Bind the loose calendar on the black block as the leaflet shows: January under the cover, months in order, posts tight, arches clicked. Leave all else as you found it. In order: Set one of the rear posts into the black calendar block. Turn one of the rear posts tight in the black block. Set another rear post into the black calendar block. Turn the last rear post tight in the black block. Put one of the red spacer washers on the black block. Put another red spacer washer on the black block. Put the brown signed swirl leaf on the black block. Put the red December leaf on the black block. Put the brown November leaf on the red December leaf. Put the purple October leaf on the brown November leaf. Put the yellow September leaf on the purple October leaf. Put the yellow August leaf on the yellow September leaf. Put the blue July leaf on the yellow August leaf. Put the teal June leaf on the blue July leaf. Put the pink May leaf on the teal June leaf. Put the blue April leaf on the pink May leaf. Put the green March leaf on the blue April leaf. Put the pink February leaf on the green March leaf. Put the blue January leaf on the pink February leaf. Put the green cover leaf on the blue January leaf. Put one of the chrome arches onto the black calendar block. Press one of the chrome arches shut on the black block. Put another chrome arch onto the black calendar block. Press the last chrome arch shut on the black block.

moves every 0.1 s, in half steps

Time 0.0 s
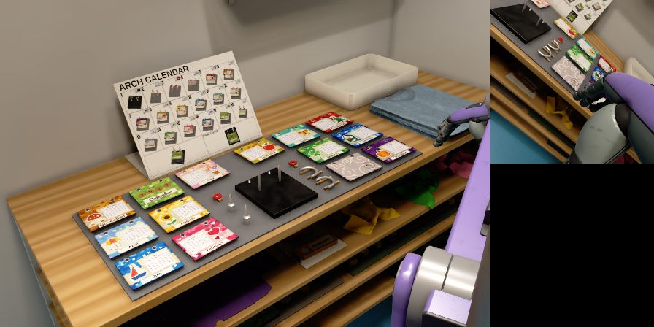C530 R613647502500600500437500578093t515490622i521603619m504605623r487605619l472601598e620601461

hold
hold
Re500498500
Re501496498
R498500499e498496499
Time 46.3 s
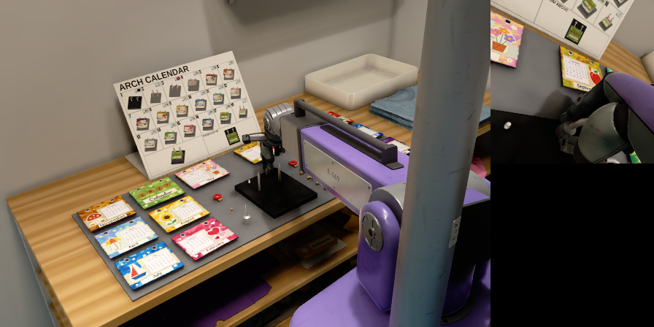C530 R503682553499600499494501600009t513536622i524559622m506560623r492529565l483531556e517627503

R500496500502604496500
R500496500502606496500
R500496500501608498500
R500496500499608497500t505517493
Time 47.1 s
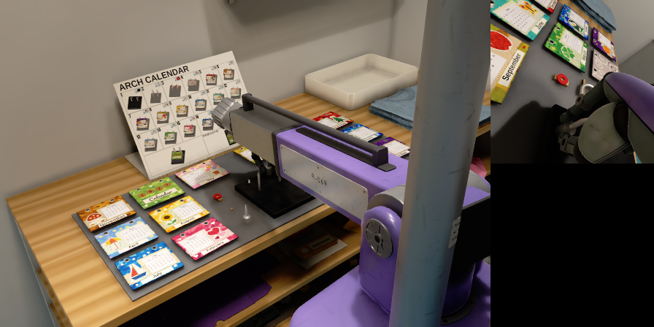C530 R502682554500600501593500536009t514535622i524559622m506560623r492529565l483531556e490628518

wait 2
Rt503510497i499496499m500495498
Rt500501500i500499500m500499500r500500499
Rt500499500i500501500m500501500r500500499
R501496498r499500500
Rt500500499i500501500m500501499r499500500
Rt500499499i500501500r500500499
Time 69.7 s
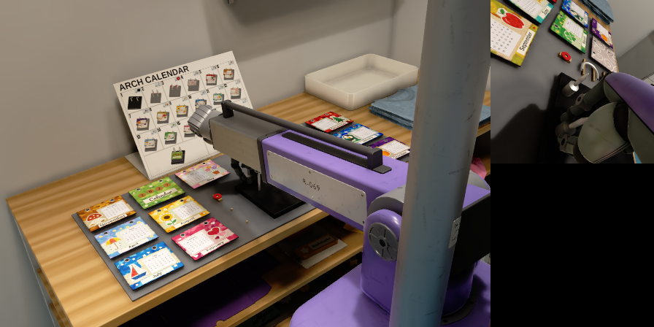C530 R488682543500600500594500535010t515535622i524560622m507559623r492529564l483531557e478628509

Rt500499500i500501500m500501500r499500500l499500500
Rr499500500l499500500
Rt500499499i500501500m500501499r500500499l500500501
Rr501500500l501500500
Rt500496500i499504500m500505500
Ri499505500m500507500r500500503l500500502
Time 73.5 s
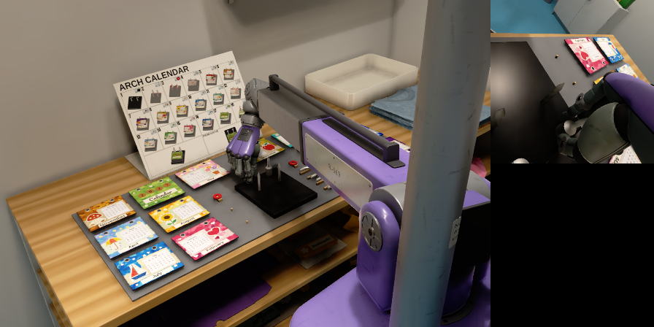C530 R489682544500600500452500412013t515533622i524561623m507561624r492531578l482532570e507628546

Rt500504500
Rt500504498i499497499m499495498
Rt501509496i499492498m499490497r500499497l501500498
Rt501510496m499489497r500499496l501499496
R501498498500530500500t501511496i499493499m500491497r500499496l502499496
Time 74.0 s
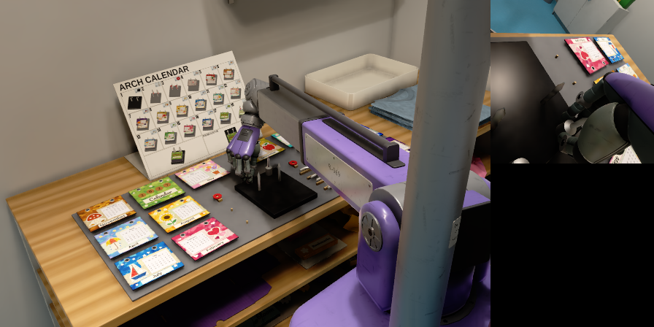C530 R489682544500600500452500412010t515535621i524561622m506560623r492530576l482532568e507628546

R503498499500572500500t501513495r500499496l502499496
R504498497500598500500i498493499r500499496l501500496
R504498497499608502500t501515494i498492498m499491496r500499496l501499496
R502498496501608503500t502516494m499490496r500499496l501499496
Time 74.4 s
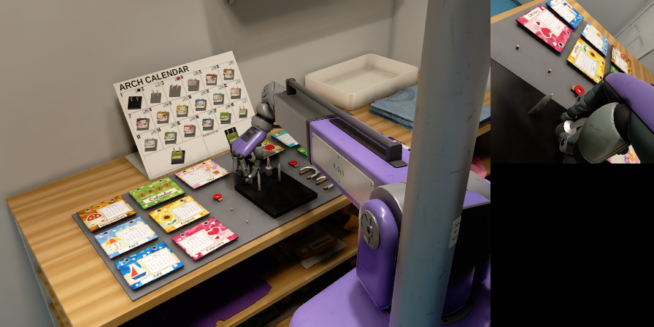C530 R489682544500600500410500456010t515535621i524560622m506559623r492529572l484531562e519628535

R503498495502608501500r500499496l501500496
R503498495500608500500m500491496r500499496
R502498496500608500500r500499496
R500498496502608501500r500500496l500500499
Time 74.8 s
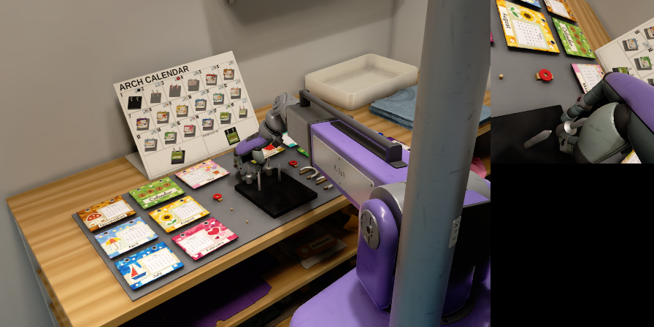C530 R489682543500600499405500531009t515535621i524560622m506559623r492528568l484531558e523628515

R501498494503608499500
R500498496502606501500
R498498495502604501500
R497498496503602499500
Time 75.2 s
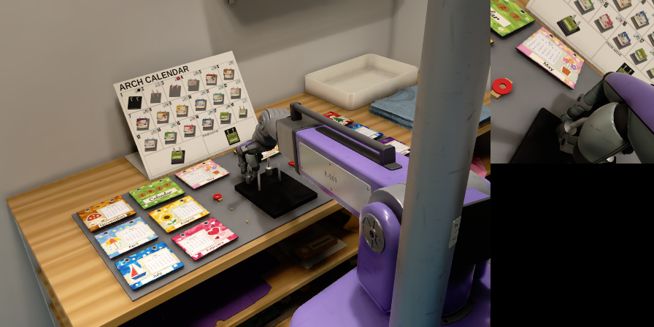C530 R489682543499600499453500588009t515536621i524560622m506560623r492528566l484530557e515627498

R497498496501602498500
R497496496501604498500
R496496498501606498500
R496498498501606498500
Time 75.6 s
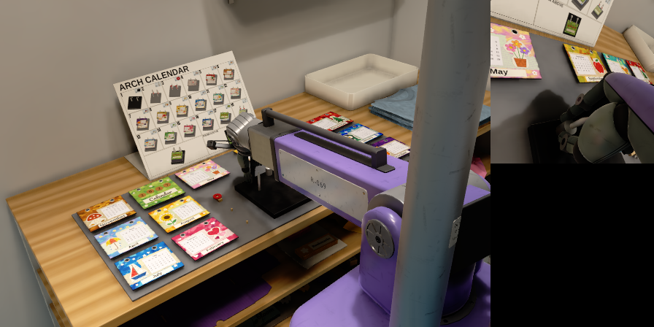C530 R488682543499600499524501597009t515536621i524560622m506560623r492528566l484530557e498627494

R497496501501608498500
R497496501500610500500
R497496501500608500500
R497496501499584497500
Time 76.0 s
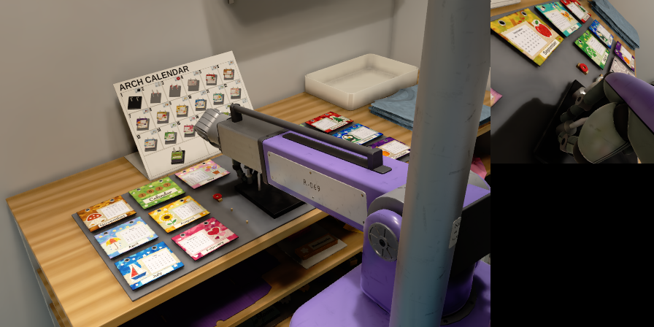C530 R488682543498600501585501552009t515536621i524560622m506560623r492528566l484530557e481628504

R498496499499544497500
R498496499
hold
hold
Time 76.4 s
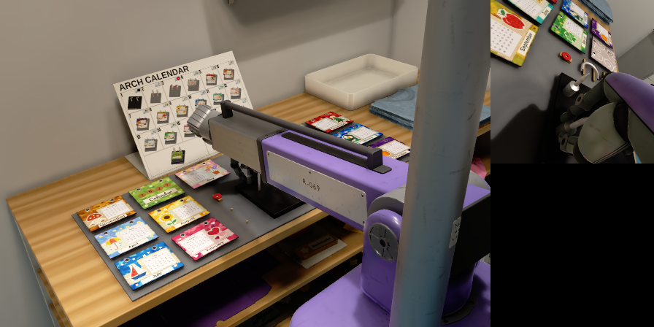C530 R488682543500600500594500535010t514535621i524560622m506560624r492528566l484530557e477628509

Rt501507497i499496499m500494498
Rt500499500i500499500m500499500r500500501
Ri500501500m500501500r500500501
Rr500500499
Rt500499500i500501500m500501499r500500499
hold
Rt500496500i499504500m500504499r500501500
Ri499504500m500504499r500500503l499501505
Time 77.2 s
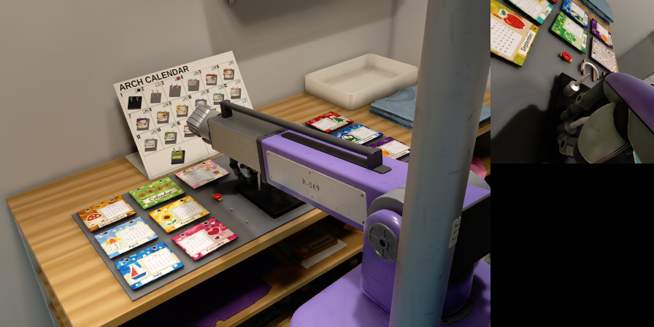C530 R488682543500600500594500535016t514533622i524564623m506564623r492528567l484530557e477628509

Rt501497500i499504499m500504499l499500505
Ri500501500m500501500r499502506l499501509
R503498499500478500500m500499500r499502506l500501505
R504498497500436500500t500499500i501499499r499501504
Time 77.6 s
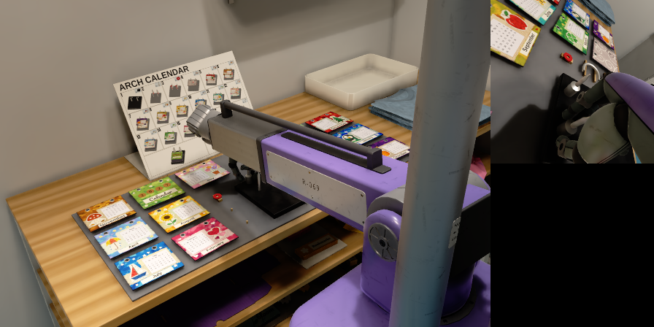C530 R488682544500600500591500540022t515530621i523567623m506567623r492530573l482531565e478628508

R505498496500406500500r500501503l500501502
R505498496502394501500r500501503l500501502
R502498496502392501500l500501502
R504498497502392501500l500500504
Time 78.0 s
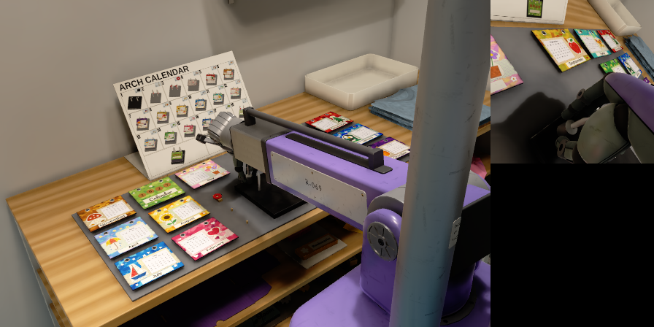C530 R488682543500600499542501591021t515530621i524566622m506566623r492531577l482532567e493627495

R505498498502394501500
R505498498502396501500l500500502
R505498498501398503500l500500501
R506498501501398503500
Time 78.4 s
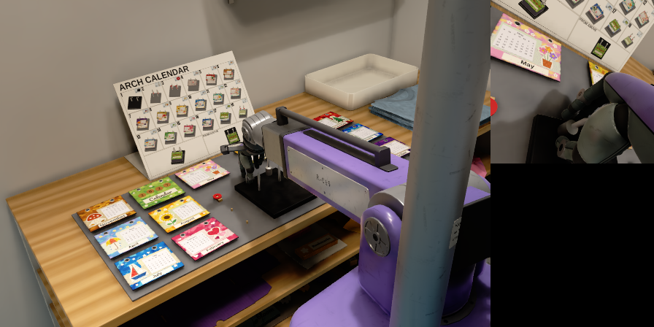C530 R488682542501600499470501595022t515530621i524566622m506566623r491531578l482532570e510627495

R505498503501396503500
R504498502501394503500
R505498503501392503500
R504496502501392503500
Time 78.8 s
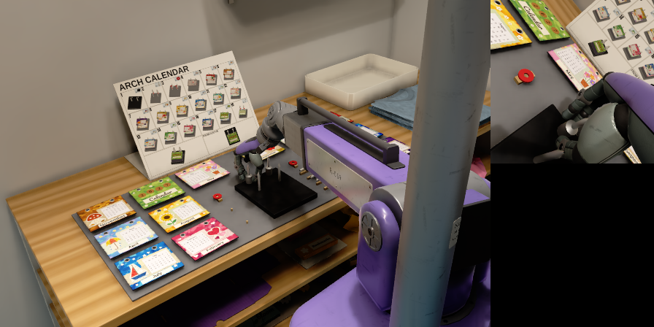C530 R489682543501600500413501549021t515530621i524566622m506566623r491531578l482532570e522628509

R501498503499392502500
R501498503497392501500
R503498504497392501500
R503498504497394501500
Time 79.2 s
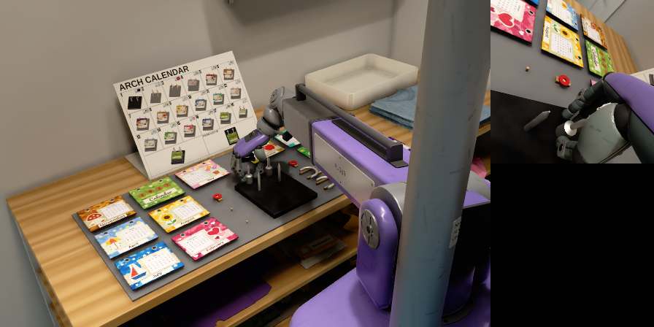C530 R489682543500600501403500474021t515530621i524566622m506566623r491531578l482532570e521628530

R501498503497394501500
R499498502498392499500
R499498502498408499500
R500496500498448499500
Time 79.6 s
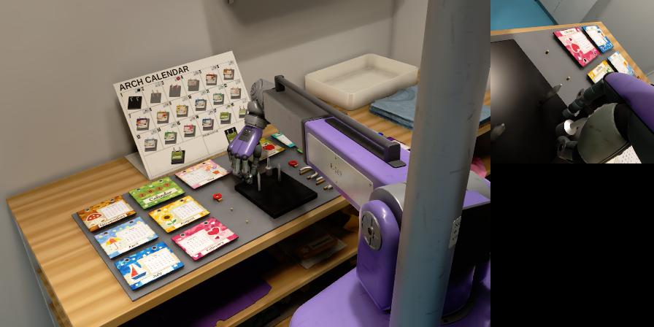C530 R489682544499600501445500416021t515530621i524566622m506566623r491531578l482532570e509628545

R501498498498482499500
R501498498
hold
Ri500502500
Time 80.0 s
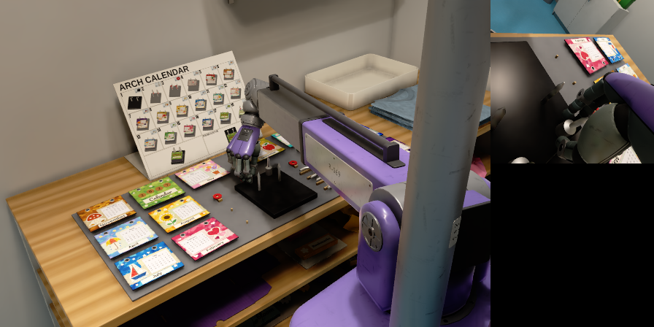C530 R489682544500600500452500412022t515530621i524566622m506566623r491531578l482532570e507628546

Rt500503500i500499500m500496500
Rt500504500
Rm500496500
Rt500503500i500498500m500496500
Rt500503500m500495500
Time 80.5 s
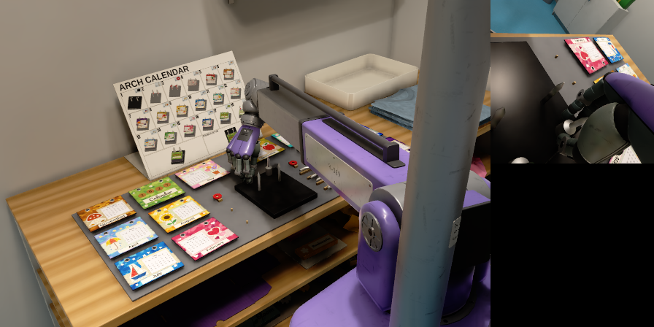C530 R489682544500600500452500412014t515534622i524564622m506562623r491531578l482532570e507628546

Ri500498500m501500500
Rt500498500i500498500
hold
Rt500499500i499500500m500499499
Rt500507498i499499499m499495498r500500499
Rt501514496i499496499m499492497r500499496l501500497
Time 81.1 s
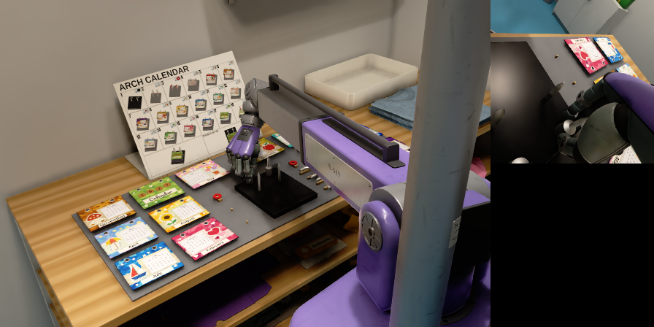C530 R489682544500600500452500412013t515535621i524563622m506561623r491531578l482532570e507628546

Rt502518493i499493498m499490496l502499496
Rt502516494r500499496
R501498498500502500500i499493498r500499496l502499496
R502498496500534500500t502513495i499494499m500492497r500499496l501499496
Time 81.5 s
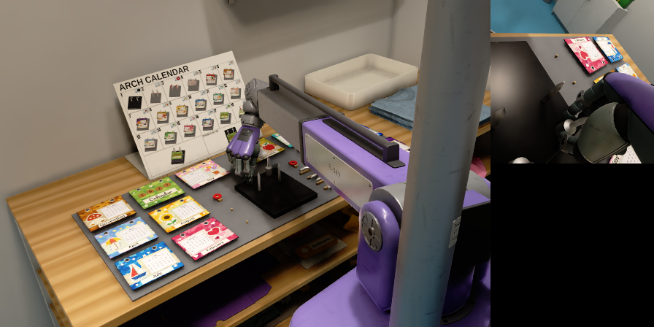C530 R489682544500600500449500414010t515536621i524562622m506560622r492530573l484531564e507628546

R504498497500576500500t501510497i499496500m500494498r500499496l501499496
R505498496500600500500t501511496i499496499r500499496l501499496
R503498495502608501500t501513495i499495498m500493497r500499496
R501498494502608501500t502514494i499493498m500491496r500499496l500500498
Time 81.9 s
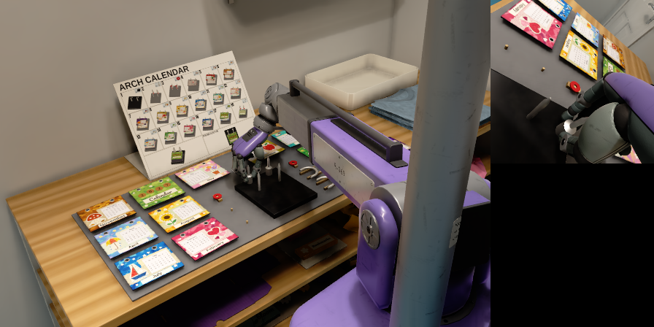C530 R489682544500600500406500467010t515536621i523562622m506560623r492528569l484529560e519628535

R501498494501606503500t502515493r500499496l500501499
R501498494501608503500r500500496l500501499
R500498496502608501500t503516494l500501499
R500498496500606500500
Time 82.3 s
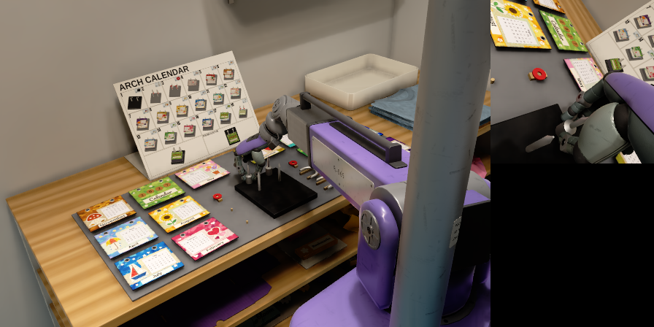C530 R489682543500600499409500542010t515536621i524562622m506560622r492528566l483530557e523628514

R498498495500606500500r500500497l500501499
R498498495503606499500
R496498494503604499500
R496496495503602499500
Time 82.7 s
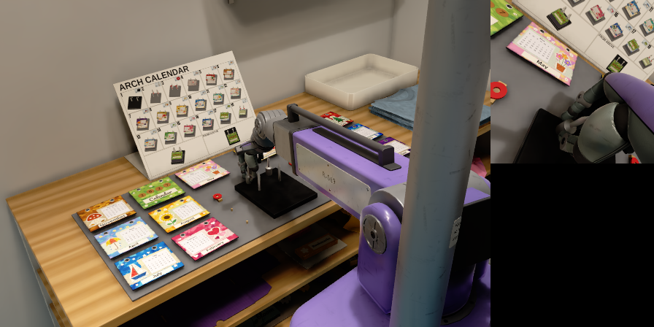C530 R489682543499600499462501593010t515537621i524563623m506561623r492528564l483531556e515627497

R495496497500602500500
R496498500501604498500
R496498500501608498500
R496496500501608498500
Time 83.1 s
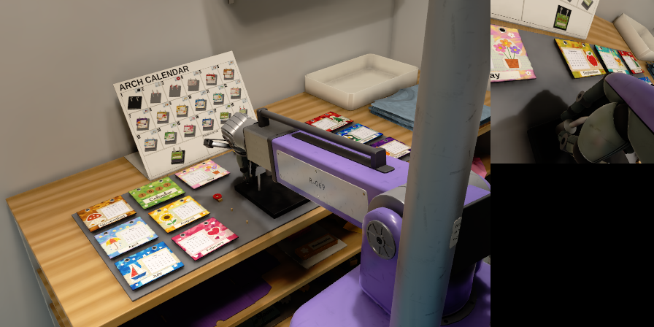C530 R489682543499600499536501593010t515537621i524563623m506561623r492528564l483531556e498627494

R495496502501608498500
R496496503501606498500
R496496503501608498500
R497496501499582497500
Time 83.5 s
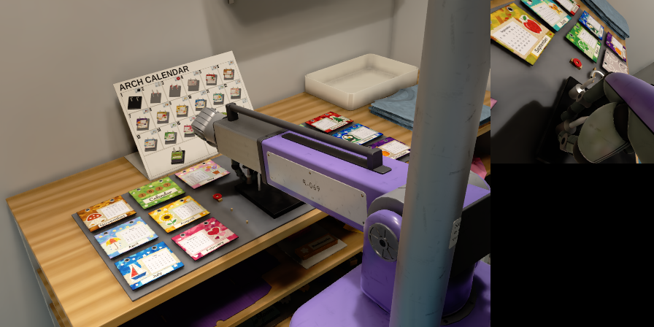C530 R488682543499600501590500544010t515537621i524563623m506561623r492528564l483531556e481628505

R499496502498540499500
hold
hold
Rt501510496i499495498m500493497r500501499
Rt500503499i500498500m500498499r500500499
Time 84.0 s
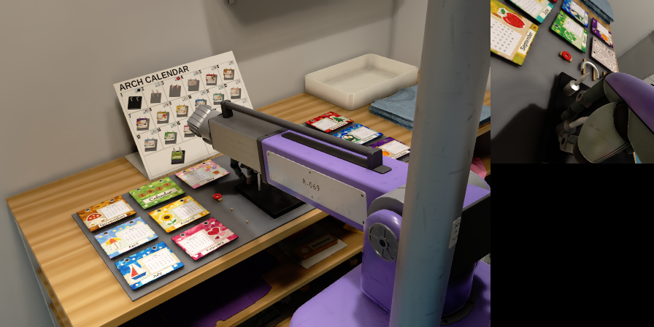C530 R488682543499600500594500535011t515536621i524563622m506561623r492528564l483531556e478628509

Rt500499500i500501500m500501500r500499500
Rr500499500
Rt500499500i500501500m500501500
Ri500501500
Rt500498500i500502500m500502500
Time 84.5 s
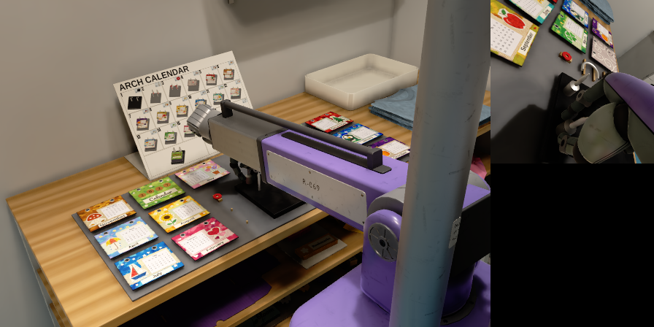C530 R488682543499600500594501535015t515534621i524565623m506564623r492528564l483531556e477628509

Rm500502499
hold
Ri500499500
R501498498500490500500t500498500r500501505l500499504
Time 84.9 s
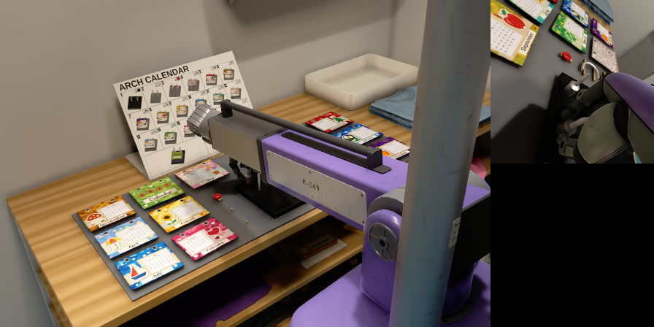C530 R488682543499600500593501536018t515533621i524566623m506566622r492528565l483531556e477628509

R501498498500454500500t500497500l500499507
R504500497500416500500r500500505l500500506
R505498496502396501500r499500503
R505498496502392501500r499501503l500500502
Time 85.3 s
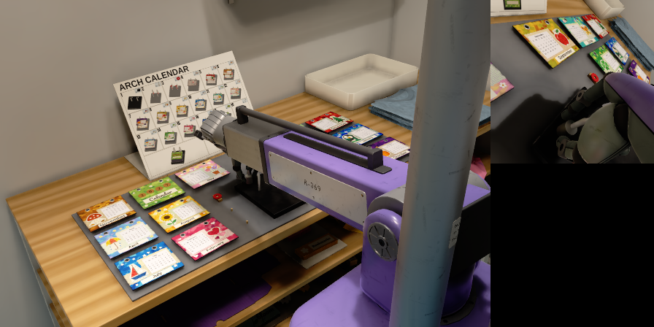C530 R488682543500600499558501582020t514530621i524565623m506566622r492528571l483531563e486628499

R505498496502392501500r499501503l500500502
R505498498502392501500i500501500r500501503l500500502
R505498498502394501500r500501503l500501502
R504498500502396501500m500500501l500501502
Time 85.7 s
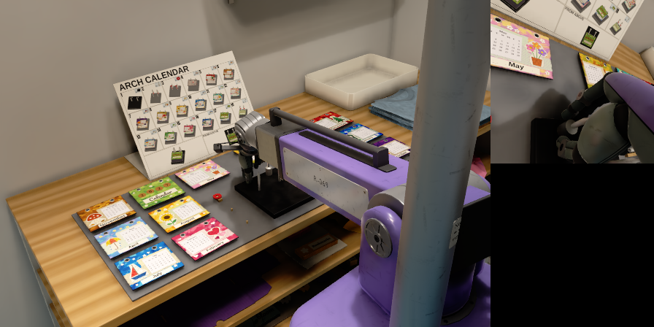C530 R488682543501600499485501599021t515530621i524566623m506566622r492530575l482531565e505627494

R504498500501398503500r500502503l500501505
R506498501501398503500
R505496503501396503500l500501502
R504498502501394503500l500501502
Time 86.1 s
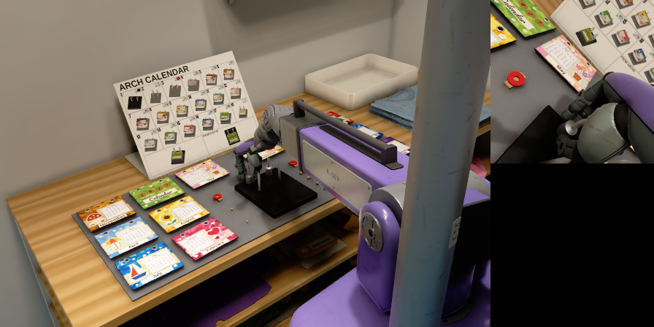C530 R489682543501600500422501563020t515531621i524566623m506566623r492531578l482532569e519627503

R504498502500392504500t500498501
R504498502500392504500
R503498504499392502500
R501498503499392502500
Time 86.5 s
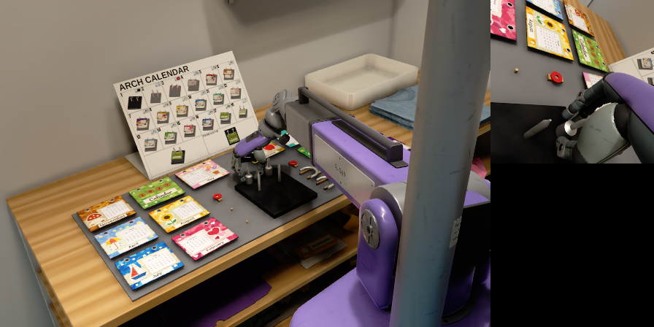C530 R489682543500600501400500492022t515529622i524566623m506566623r492531578l482532570e523628522

R501498503498394499500
R501498503498392499500
R501498503498392499500
R501498503498396499500
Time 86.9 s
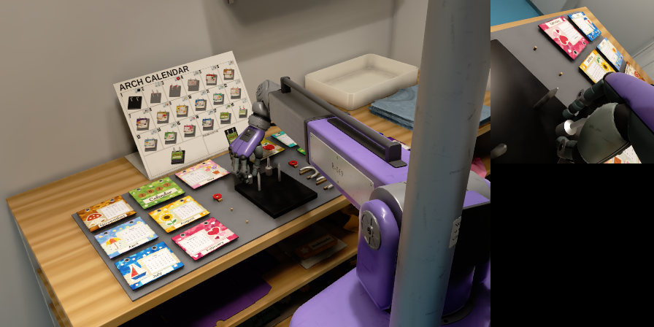C530 R489682544499600501434501425022t515529622i524566623m506566623r492531578l482532570e514628541

R500496500498430499500
hold
R501498498498494499500
hold
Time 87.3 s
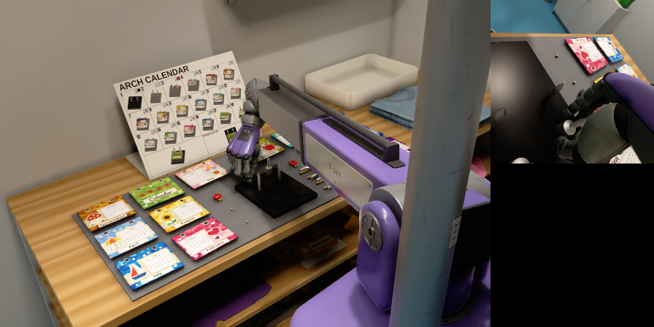C530 R489682544500600500452500412022t515529622i524566623m506566623r492531578l482532570e507628546

hold
Rt500504500i500499501m500496500
Rt500506500i500497500m500494500
Rt500506500i500495500m500494500
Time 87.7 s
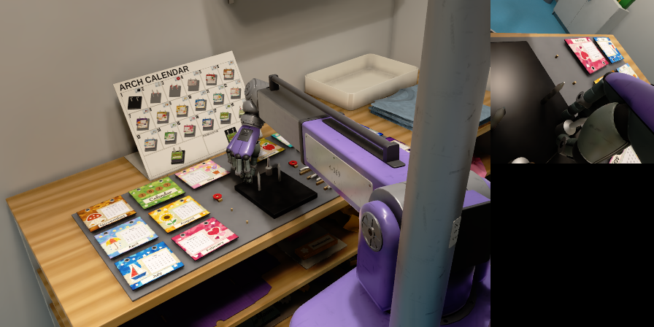C530 R489682544500600500452500412015t515533622i524564623m506562624r492531578l482532570e507628546

Rt500505500i500494499m500494500
Rt500500499m500499499
Rt500506498i499499500m500495498
Rt501513495i498496499m499492496r500499496l501499497
Rt501514495i498495499l501499496
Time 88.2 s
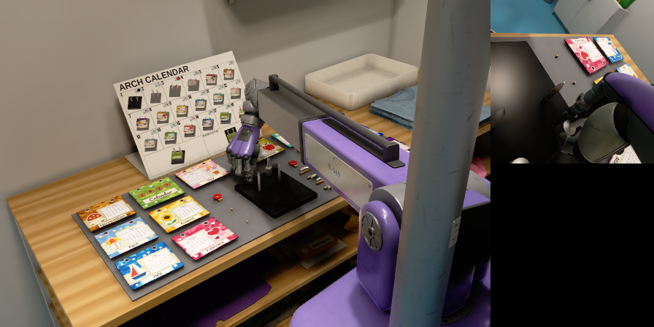C530 R489682544500600500452500412011t515535622i523562623m506561623r492531576l482532568e507628546

R503498499500520500500r500499496l502499496
R504498497500560500500t502512496i499494499r500499496l502499496
R502498496500592500500t501511496r500499496l501500496
R502498496499604502500t502513495i499493499m500491497r500499496l501499496
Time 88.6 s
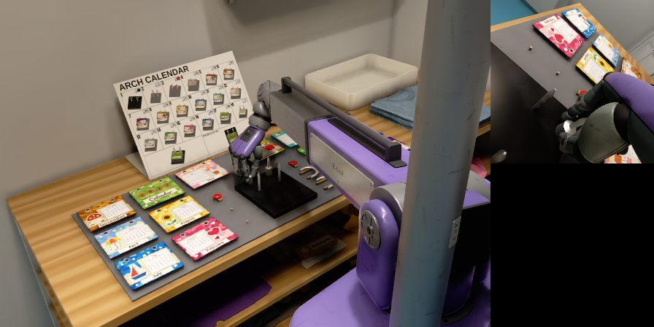C530 R489682544500600500418500443011t515535622i523562623m506560623r492530572l484531563e515628541

R502498496501608503500t502515494m500491496r500499496l501499496
R502498496502608501500t502517493i499492498m500490496r500499496
R503498495500608500500i499493498m500491496r500499496l500500498
R501498494500608500500r500499496
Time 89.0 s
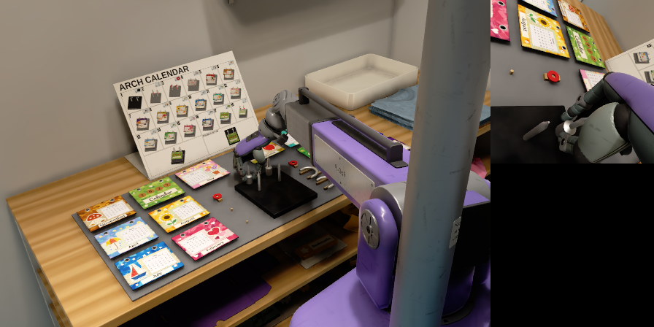C530 R489682543500600499401500516010t515536622i523562623m506560623r492528568l484530559e523628522

R501498494502608501500r500500496l500501499
R500498496502608501500
R498498495503606499500
R498496495503604499500i499492498r500500497l500501499
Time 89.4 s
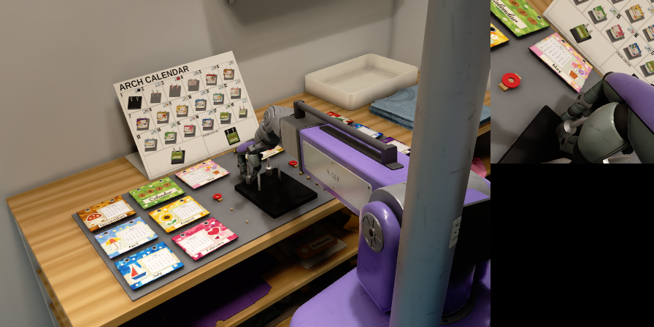C530 R489682543500600499440501580010t515536621i524562623m506561623r492529566l483531557e519628502

R497496496502602501500
R496498495500602500500
R495496497501602498500
R496496498501604498500
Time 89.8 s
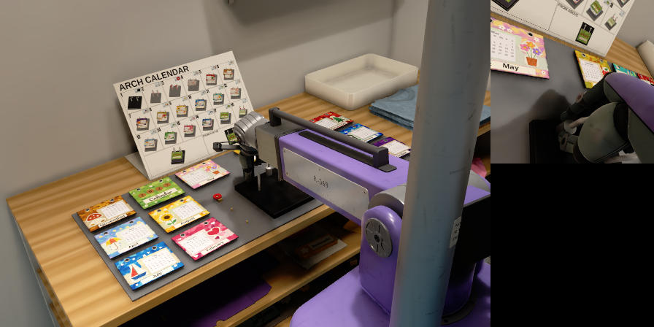C530 R489682543499600499509501600010t515536621i524562623m506561623r492528564l483531556e504627493

R496496500501608498500t502515494m499488495
R497496501501610498500
R497496501501608498500
R497496501501606498500
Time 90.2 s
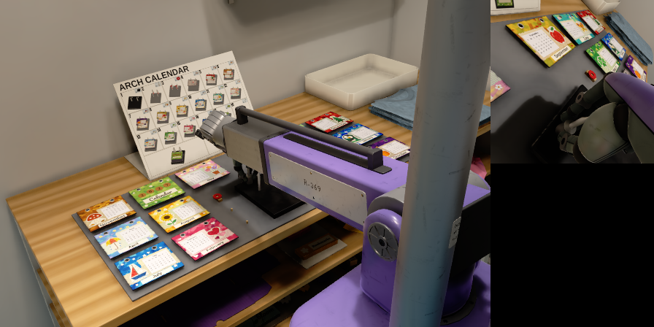C530 R488682543499600500576501565010t515536621i524562623m506560623r492528564l483531556e486628499

R497496501499596497500
R497496501498556499500
R499496502498520499500
R500496500
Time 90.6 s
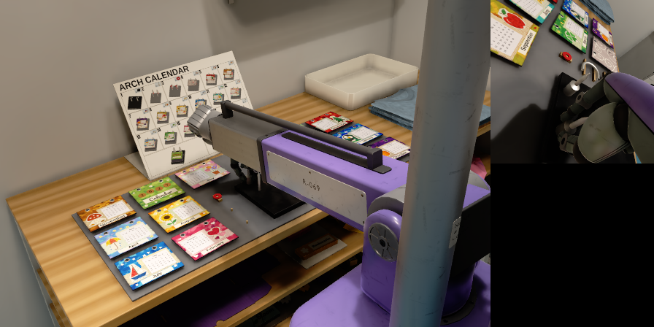C530 R488682543500600500594500535010t515536621i524561622m506560623r492528564l483531556e478628509

hold
Rt501514494m500491496
Rt500506498i499497499m500496498
Rt500499500i500501500m500501500r500500499
Rr500500499
Rt500499500r499500500
Rt500499500i500501500m500500499r499500500
Rt500498500i500502500m500502500r500500501l500500501
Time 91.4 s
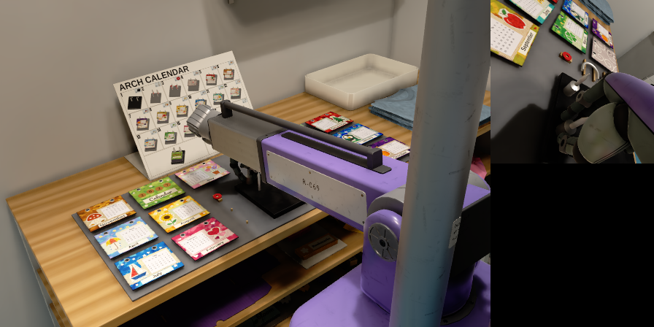C530 R488682543500600500594500535014t515534622i524564623m506563623r492528564l483531556e477628509

Rt500497500i500504500m500503500
Rt500497500i500503500m500503500
Ri500501500
Rt500498500i500499500r500500503l500500505
R501498498500470500500r500499505l500500509
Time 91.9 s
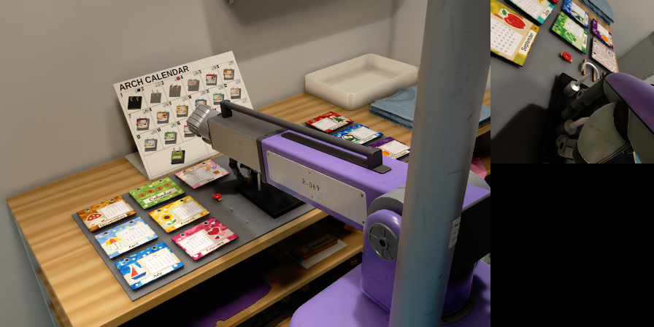C530 R488682543500600500593500535020t515531622i524566623m506566623r492528566l483531558e477628509

R502498496500428500500r499502508l500499508
R505498496502402501500t500499500m501499499r499502507l500501507
R505498496502394501500r499501504
R505498496502392501500r500501503l500502504
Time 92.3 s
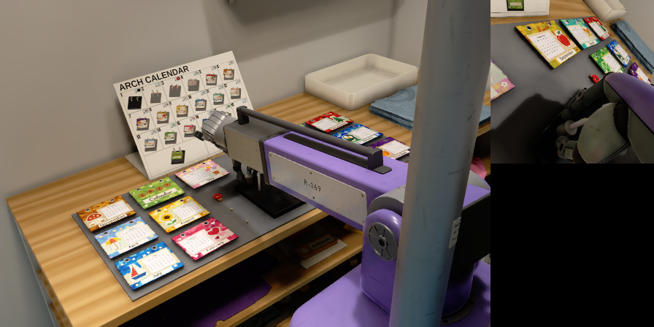C530 R488682543500600499556501583021t515530622i524566623m506566623r491530575l482531567e489628497

R505498496502392501500r500501502
R505498498502394501500
R504498500502396501500
R504498500501398503500l500500501
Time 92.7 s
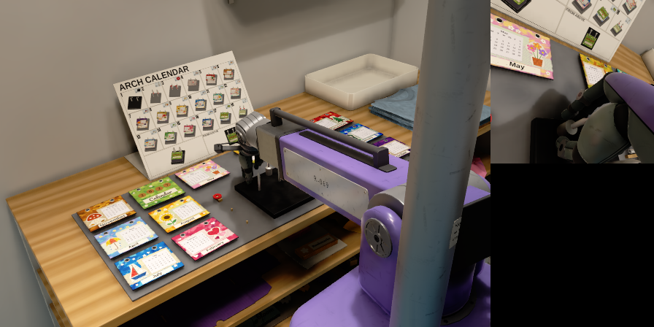C530 R488682543501600499484501599021t515530622i524566623m507566623r492531577l482533569e507627494

R504496500501398503500
R505496503501398503500l500500501
R504498502501394503500
R505498503501392503500
